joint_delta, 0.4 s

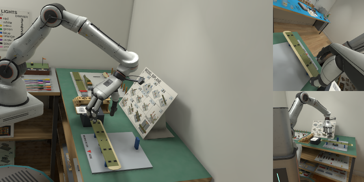R joints 52 28 91 -60 110 104, 285 -452 143, 0 5 -100, -99 10 0, 92, tips 21 10 177, 34 121 178, 9 124 178, -14 57 94, -30 56 84. Torso joints 485. Base. Camera -599 -1291 793, 74 56 -38, 64 -75 16

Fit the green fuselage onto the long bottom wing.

R403430601512418488465t500517500i500480500m500480500r500500500l500500500 B500500500
